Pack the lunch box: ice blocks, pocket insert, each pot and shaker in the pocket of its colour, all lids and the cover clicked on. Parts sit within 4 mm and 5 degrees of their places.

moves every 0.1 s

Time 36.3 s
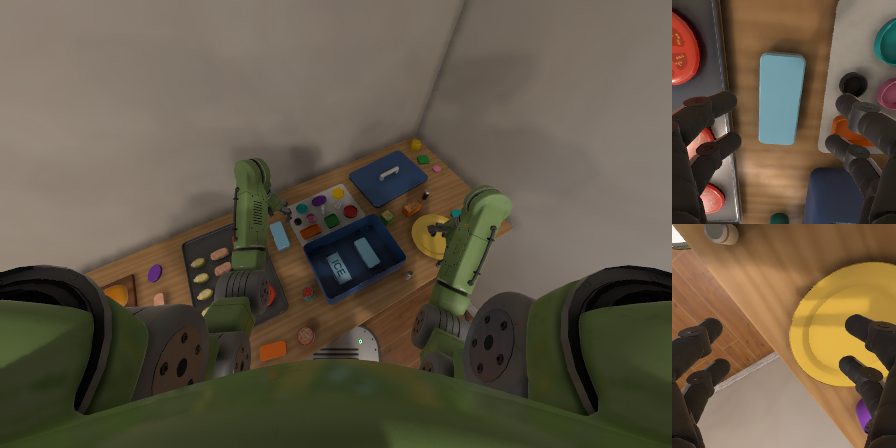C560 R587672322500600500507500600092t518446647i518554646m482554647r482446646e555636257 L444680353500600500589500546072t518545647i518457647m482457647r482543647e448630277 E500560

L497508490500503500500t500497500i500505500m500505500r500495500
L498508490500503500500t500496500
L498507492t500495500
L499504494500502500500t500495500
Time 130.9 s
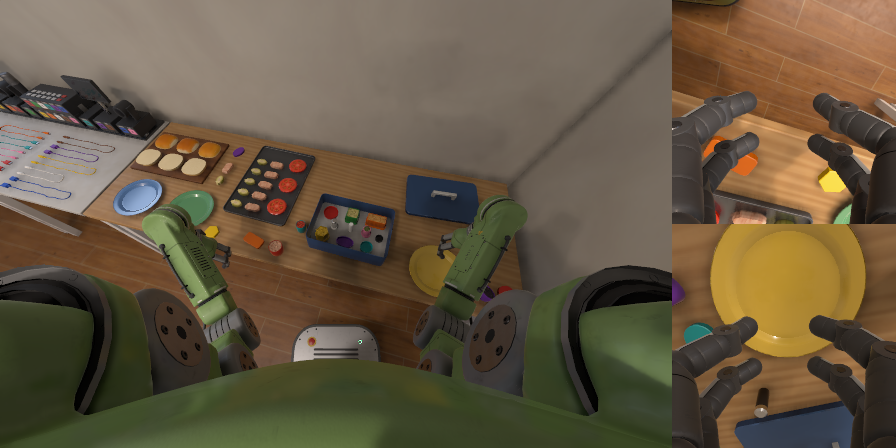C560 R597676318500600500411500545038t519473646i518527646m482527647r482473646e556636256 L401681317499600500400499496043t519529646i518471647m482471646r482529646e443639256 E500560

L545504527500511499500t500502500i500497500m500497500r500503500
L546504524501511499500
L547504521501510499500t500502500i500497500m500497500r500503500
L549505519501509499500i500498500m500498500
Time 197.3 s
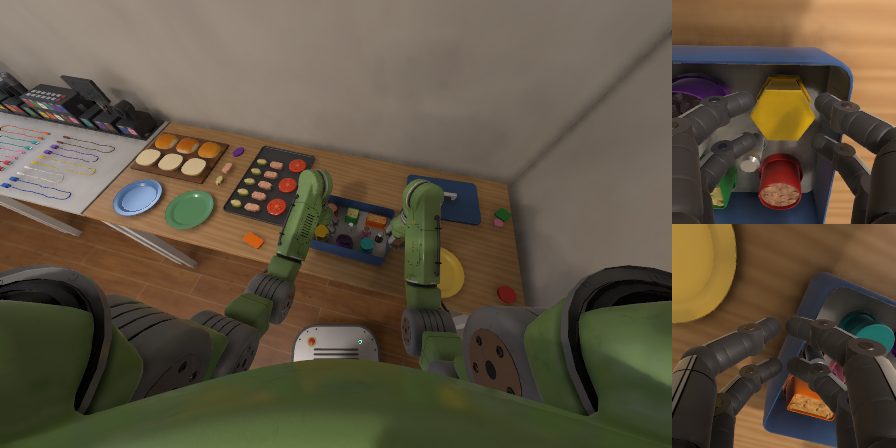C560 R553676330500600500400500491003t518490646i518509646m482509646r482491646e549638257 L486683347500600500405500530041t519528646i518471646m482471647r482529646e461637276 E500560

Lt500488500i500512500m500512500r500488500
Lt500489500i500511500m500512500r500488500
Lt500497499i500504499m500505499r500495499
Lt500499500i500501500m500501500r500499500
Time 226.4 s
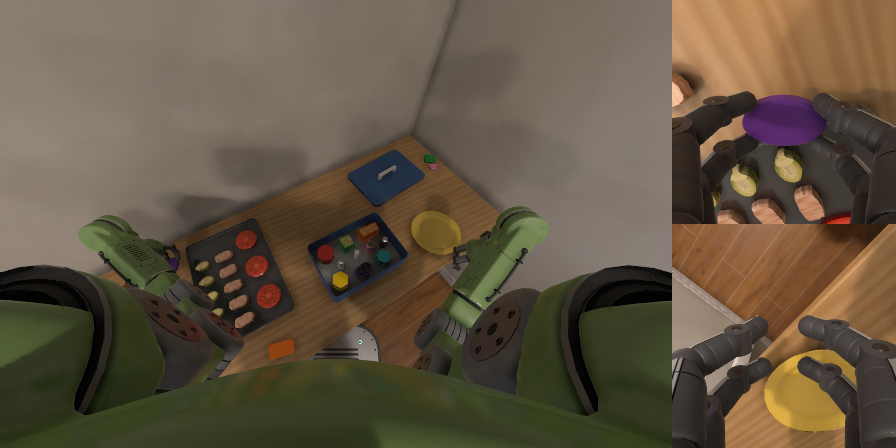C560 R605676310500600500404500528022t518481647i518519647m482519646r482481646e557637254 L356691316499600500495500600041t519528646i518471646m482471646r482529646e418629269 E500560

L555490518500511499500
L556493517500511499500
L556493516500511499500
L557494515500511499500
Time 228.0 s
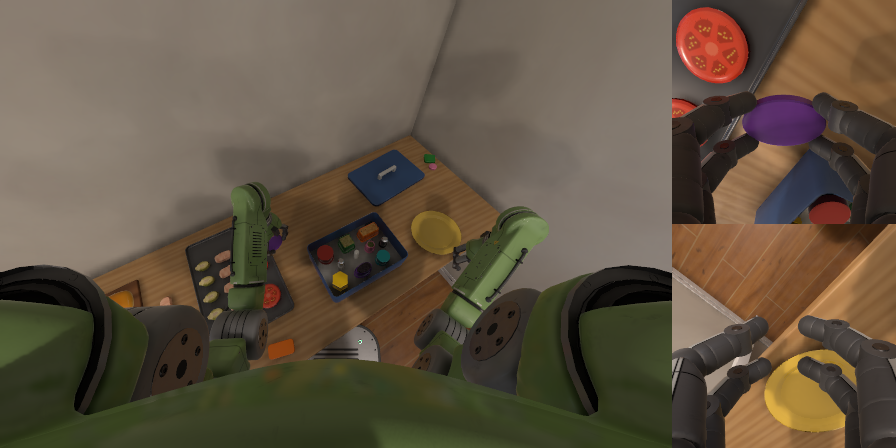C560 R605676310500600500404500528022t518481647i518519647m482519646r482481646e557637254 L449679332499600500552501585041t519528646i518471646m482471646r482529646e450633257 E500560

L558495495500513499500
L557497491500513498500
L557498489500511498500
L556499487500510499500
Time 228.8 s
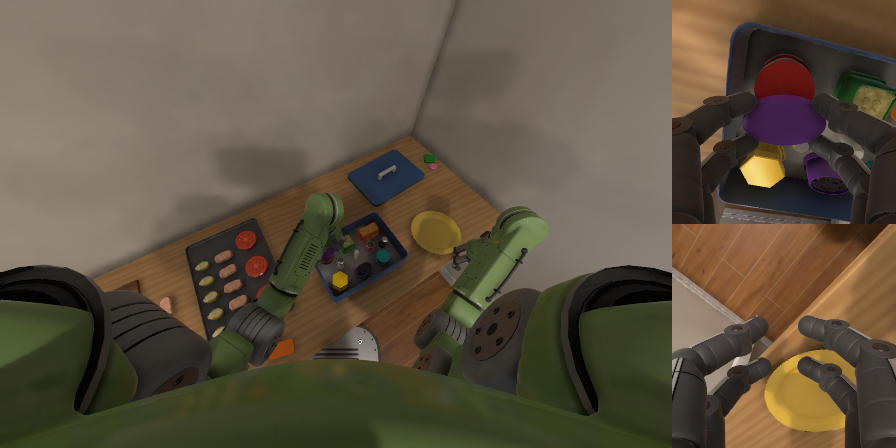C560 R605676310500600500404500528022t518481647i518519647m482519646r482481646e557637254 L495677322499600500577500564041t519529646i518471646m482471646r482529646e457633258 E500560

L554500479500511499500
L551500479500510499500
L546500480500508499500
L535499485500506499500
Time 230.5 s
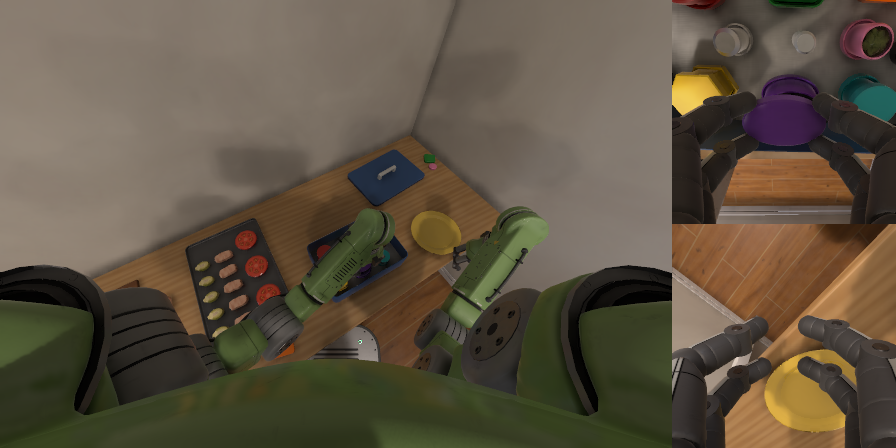C560 R605676310500600500404500528022t518481647i518519647m482519646r482481646e557637254 L522678311500600500587500549041t519529646i518471646m482472646r482529646e466633260 E500560

L503506500500501500500
L506511500i501511497m501511497r501488497
L505515500500501499500i501511497m501511497r501488497
L501516499i501511497m501511497r501488497
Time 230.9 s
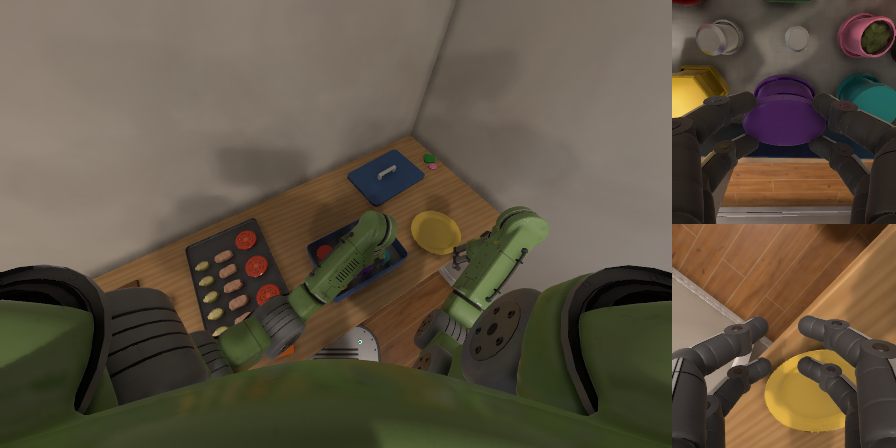C560 R605676310500600500404500528022t518481647i518519647m482519646r482481646e557637254 L524682311500600500588500548041t519529646i518472646m482472646r482529646e467634261 E500560

L499514499t499493498i501511497m501511497r501488497
L499510500t499495499i501508498m501508498r501491498
L499505499t500498500i500503500m500503500r500497500
Lt500501500i500499500m500499500r500501500
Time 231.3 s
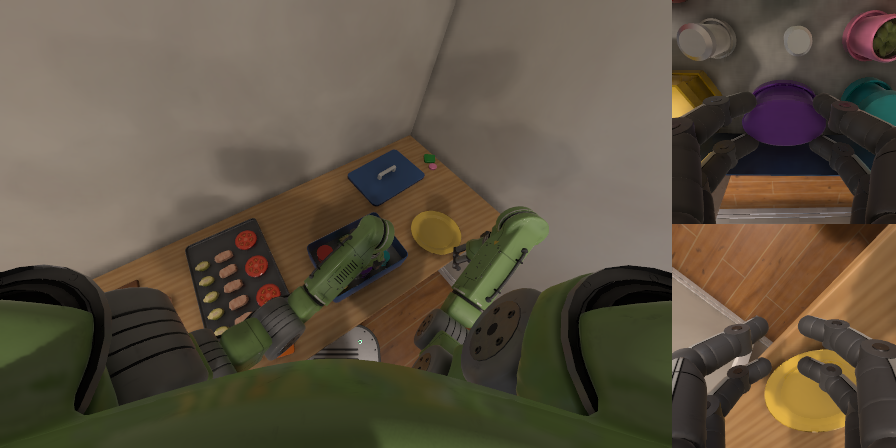C560 R605676310500600500404500528022t518481647i518519647m482519646r482481646e557637254 L524687312501600500588499548042t519529646i518471646m482471646r482530646e467635260 E500560

Lt500501500i500499500m500499500r500501500
Lt500502500i500499500m500499500r500501500
Lt500502500i500498500m500498500r500502500
Lt500506500i500494500m500494500r500505500
Lt500510500i500490500m500489500r500509500
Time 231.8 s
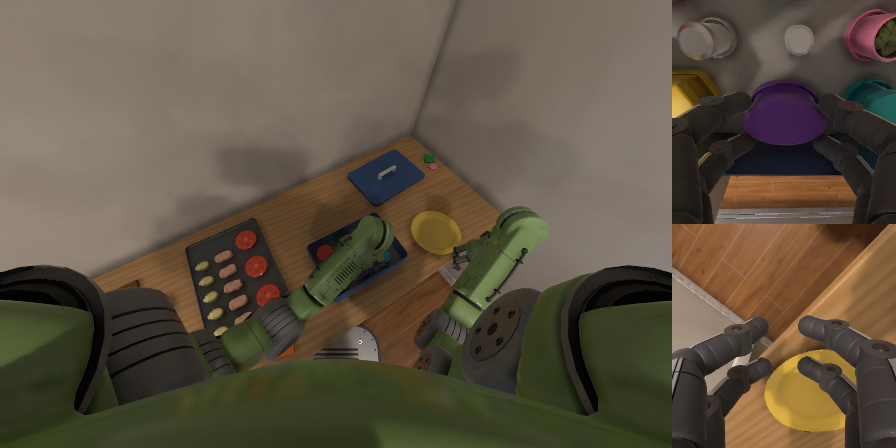C560 R605676310500600500404500528022t518481647i518519647m482519646r482481646e557637254 L524687311501600500588499548053t519535646i518466646m482466646r482534647e467635260 E500560

Lt500507500i500492500m500492500
Li500496500m500496500r500504500
hold
hold
L498493501506500504500
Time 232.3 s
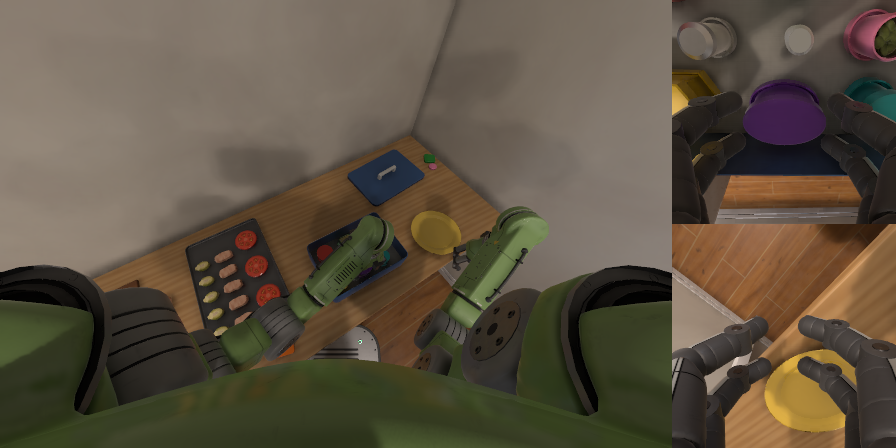C560 R605676310500600500404500528022t518481647i518519647m482519646r482481646e557637254 L524687311501600500588499548064t519540646i518460646m482460646r482540647e467635260 E500560

L497488504511500507500
L497488506512500507500
L496492507510500506500
L496496505507500504500
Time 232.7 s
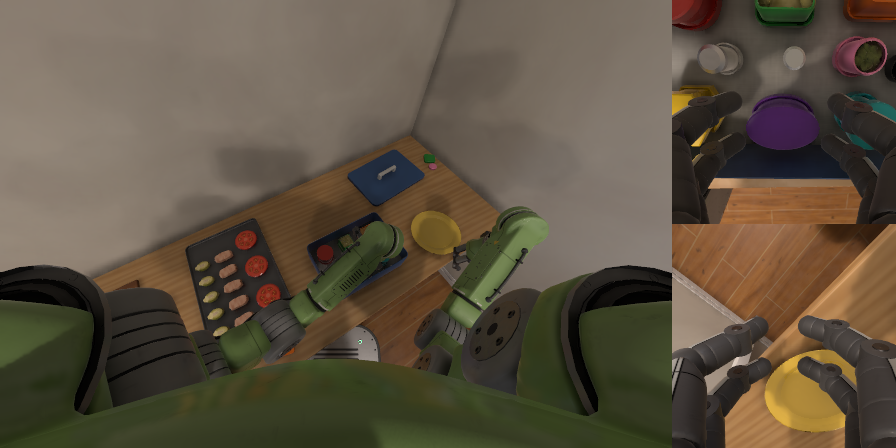C560 R605676310500600500404500528022t518481647i518519647m482519646r482481646e557637254 L522683314492599515588500548064t519540646i518460646m482460646r482540647e467635259 E500560

hold
hold
Lt499497500i500503500m500503500r500497500
Lt499495500i500505500m500505500r500495500
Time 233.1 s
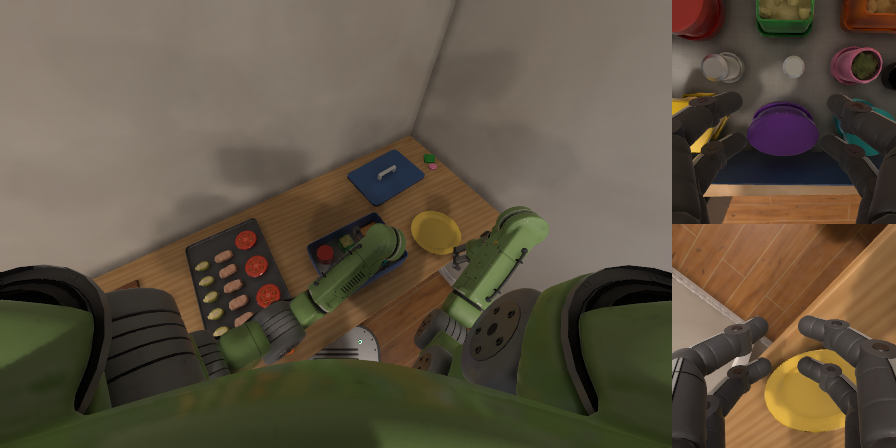C560 R605676310500600500404500528022t518481647i518519647m482519646r482481646e557637254 L522682315490598518588500548061t518538646i518462646m482462646r482539647e467635258 E500560

Li500505500m500505500r500495500
Lt500495500i500505500m500505500r500495500
Lt500495500i500505500m500505500r500495500
Lt500495500i500505500m500505500r500495500
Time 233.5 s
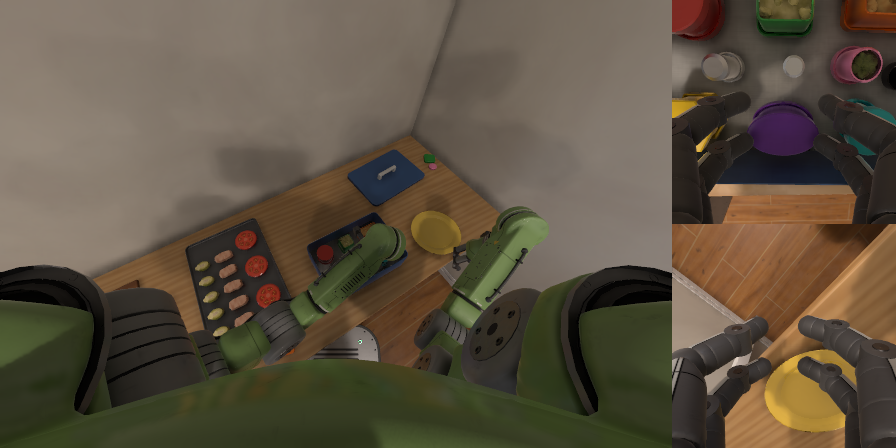C560 R605676310500600500404500528022t518481647i518519647m482519646r482481646e557637254 L522682315490598518588500548049t518532646i518468647m482468647r482533647e467635258 E500560

Lt500496500i500505500m500505500r500495500
Lt500496500i500505500m500505500r500495500
Lt500496500i500505500m500505500r500495500
Lt500496500i500505500m500505500r500495500
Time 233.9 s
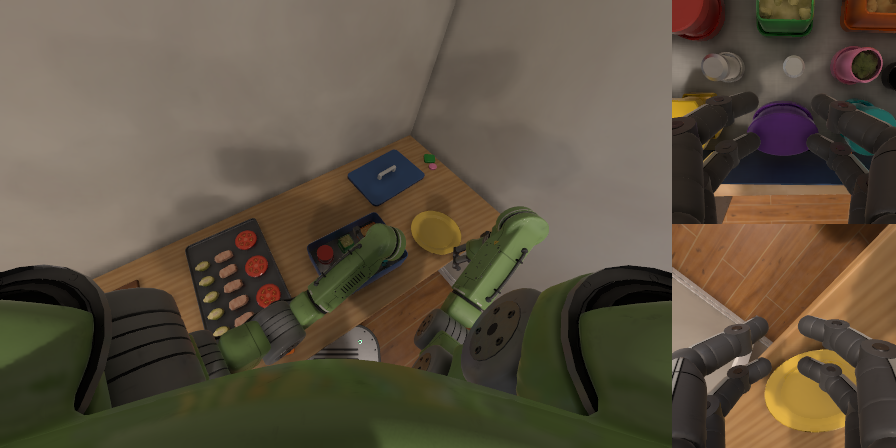C560 R605676310500600500404500528022t518481647i518519647m482519646r482481646e557637254 L522682315490598518588500548038t518527646i518473647m482473646r482527647e467635258 E500560

Lt500496500i500505500m500505500r500495500
Lt500496500i500505500m500505500r500495500
Lt500496500i500505500m500505500r500495500
Lt500496500i500505500m500505500r500495500
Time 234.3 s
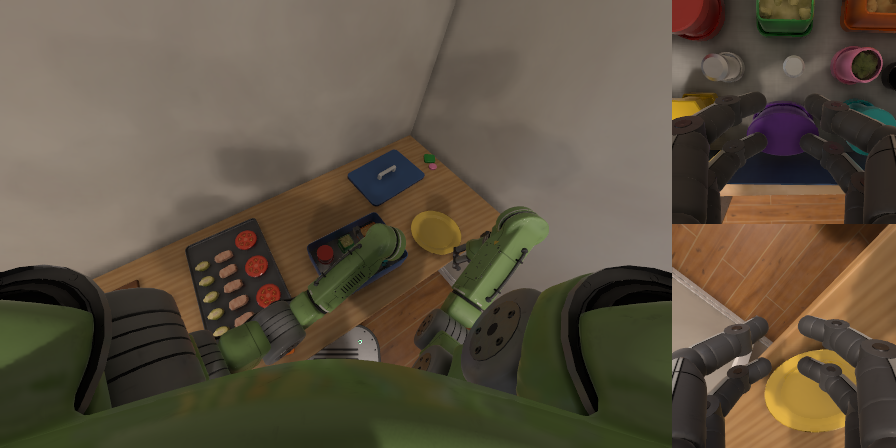C560 R605676310500600500404500528022t518481647i518519647m482519646r482481646e557637254 L522682315490598518588500548027t518522646i518479647m482479646r482521647e467635258 E500560

Lt500496500i500505500m500505500r500495500
Lt500496500i500505500m500505500r500495500
Lt500496500i500505500m500505500r500495500
Lt500496500i500505500m500505500r500495500
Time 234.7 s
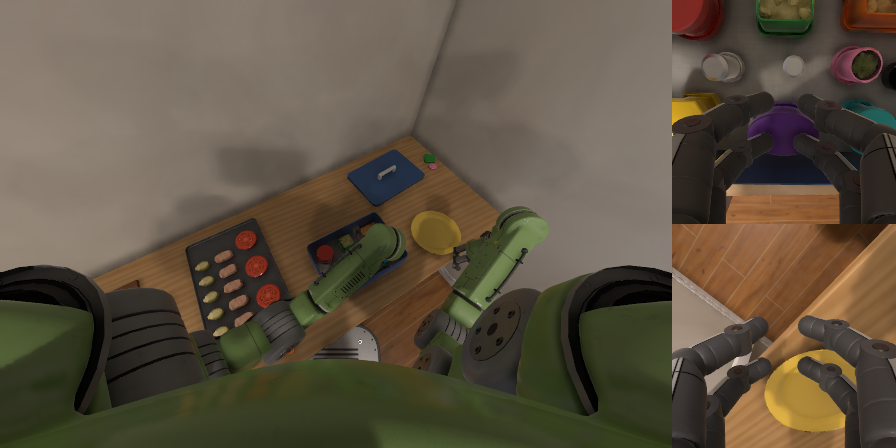C560 R605676310500600500404500528022t518481647i518519647m482519646r482481646e557637254 L522682315490598518588500548016t518517646i518485647m482485647r482515647e467635258 E500560

Lt500496500i500505500m500505500r500495500
Lt500496500i500505500m500505500r500494500
Lt500496500i500505500m500505500r500494500
Lt500496500i500505500m500505500r500494500
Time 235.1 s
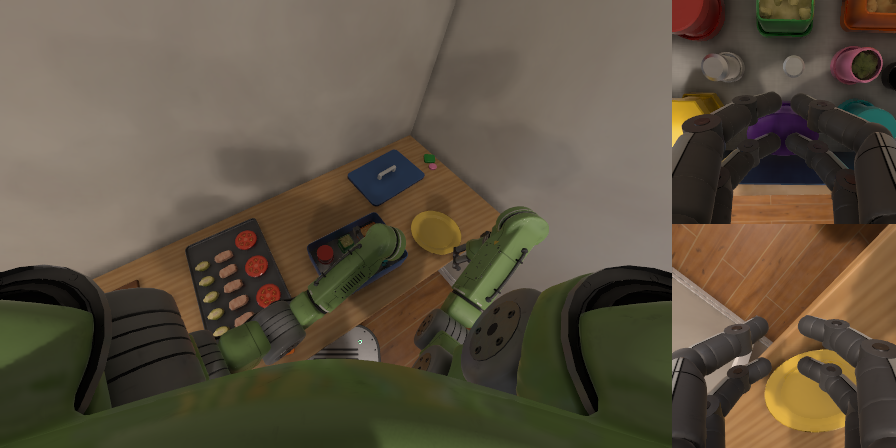C560 R605676310500600500404500528022t518481647i518519647m482519646r482481646e557637254 L522682315490598518588500548005t518512646i518491647m482491647r482509647e467635258 E500560

Lt500496501i500505500m500505500r500495500
Lt500496501i500504500m500504500
L499500499t500495500i500503500
L498504500t500497499i500504499m500505498r500494498
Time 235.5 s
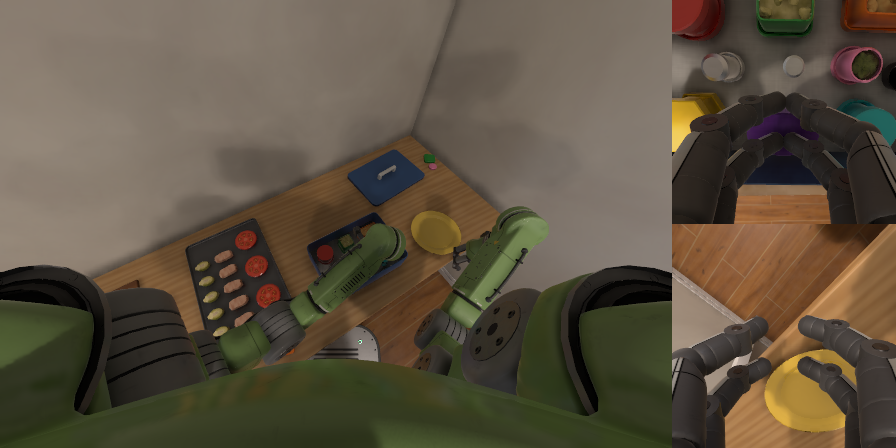C560 R605676310500600500404500528022t518481647i518519647m482519646r482481646e557637254 L522683315490598518588500548000t518507647i518494647m482493647r482507648e467635258 E500560

L498508501t500493497i500510496m500511496r500489495
L498512501t500496498i500507497m500508497r500492497
L497516501i500507497
L496519501i500506497r500494497
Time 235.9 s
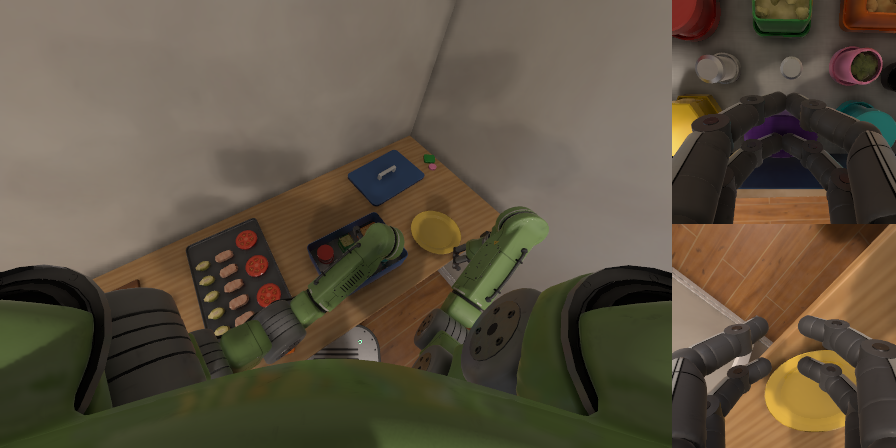C560 R605676310500600501404500528022t518481647i518519647m482519646r482481646e557637255 L523684317492598518588499548000t518507647i518495647m482493646r482505646e468635260 E500560

L496521501m500507498
L496521501r500495498
hold
Lt500497498
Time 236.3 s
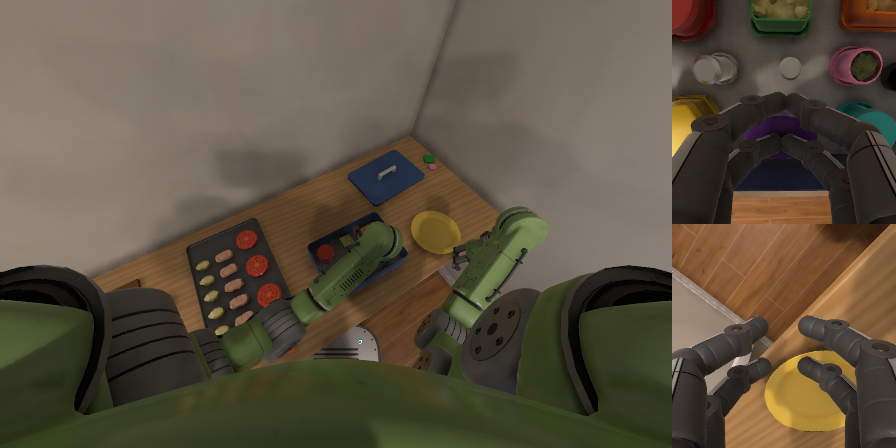C560 R605676310500600501404500528022t518481647i518519647m482519646r482481646e557637255 L523684317493598517588498548000t518507647i518495647m482492645r482505645e468635260 E500560

L495520500i500505498
L495518500
L495510500t500499498i500502498m500505500r500498500
L493499501501499502500t500502499i500497499m500499501r500503501
L483488505500495502500t500504500i500493500m500495502r500506502
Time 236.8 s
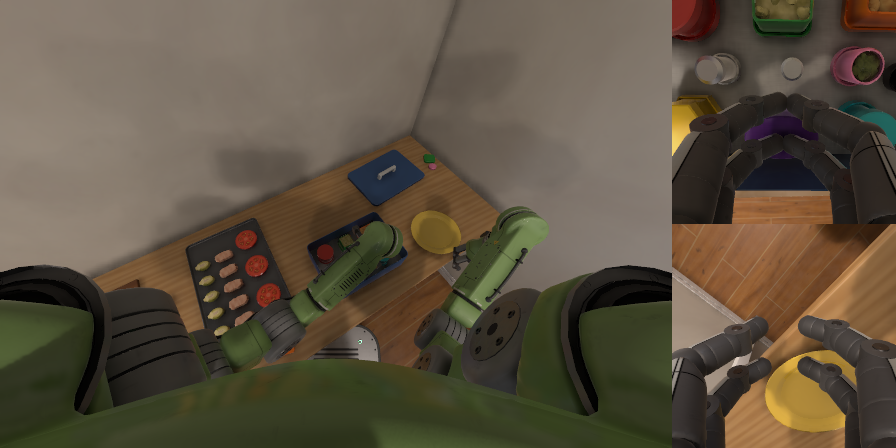C560 R605676310500600500404500528022t518481647i518519647m482519646r482481646e557637254 L522684317492598516588500548000t518509646i518494646m482493645r482506645e467635259 E500560

L471479510500490501500r500506502
L458481514499486499500r500504501
L449490516499484498500i500499500
L445496516498483498500t500499500
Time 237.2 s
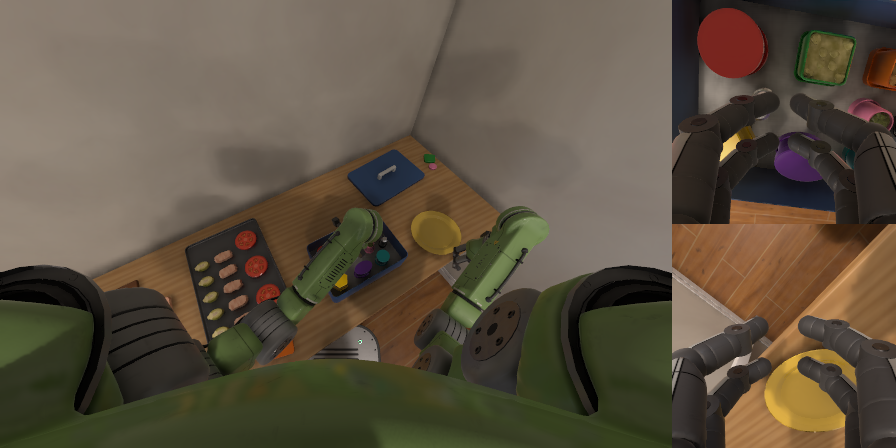C560 R604676310500600500404500528022t518481647i518519647m482519646r482481646e557637254 L506677322491599513578499562007t518512646i518489647m482489647r482512647e462634258 E500560

L445499515498482499500i500502500m500502500r500497500
L445499514498482499500t500496500i500504500m500505500r500495500
L444499512498482498500t500496500i500505500m500505500r500494500
L443499509498482498500t500496501i500505500m500505500r500494500
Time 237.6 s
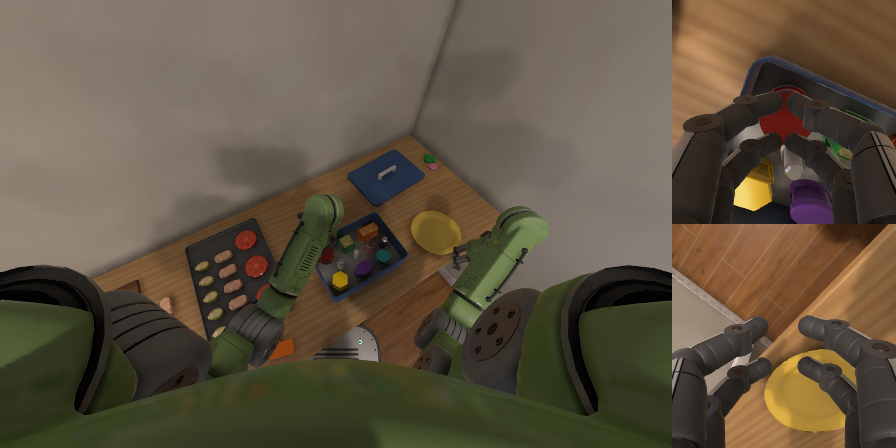C560 R605676310500600500404500528022t518481647i518519647m482519646r482481646e557637254 L484677328491599507560500580000t518508646i518492647m482492647r482508647e456634256 E500560

L444498507498482498500t500496501i500504500m500504500
L449499505499483498500t500497498i500506497m500507497r500493497
L453499503499483498500t500492496i500512495m500513494r500488494
L452499500499482498500t500495498i500507497m500508497r500493497
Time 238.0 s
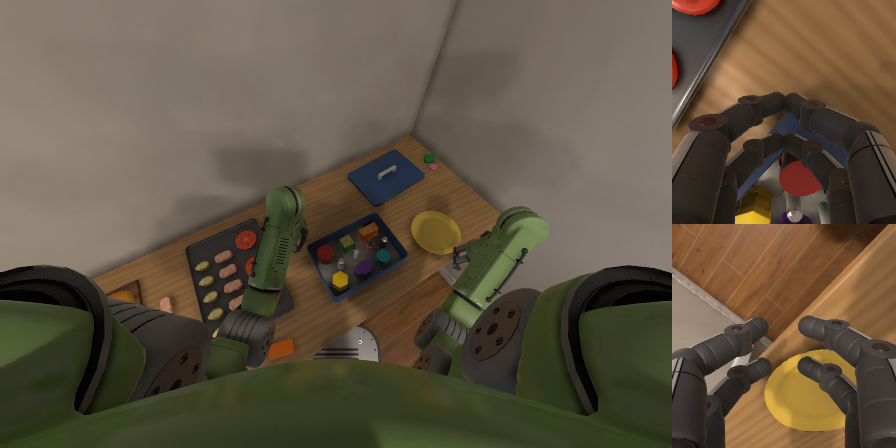C560 R605676310500600500404500528022t518481647i518519647m482519646r482481646e557637254 L463677330494600503539500592000t518506646i518494646m482494647r482506647e452634255 E500560

L448499498499481498500r500493497
L445499496499482498500m500507497r500494497
L443499495499484498500t500496498
L445499494500485498500
